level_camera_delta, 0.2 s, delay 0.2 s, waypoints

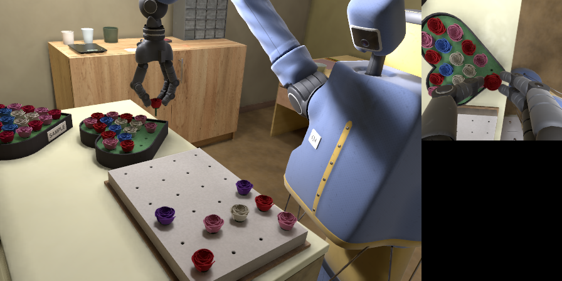R -142 347 959, 2 100 1, 79 -2 61, 29, tips 0 -26 177, 15 25 178, -15 25 178. Base. Camera 1256, 3 44 90, 100 -8 0

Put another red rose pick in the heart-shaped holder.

R498526501500500500486t500506498i500495498m500494498 B500500500
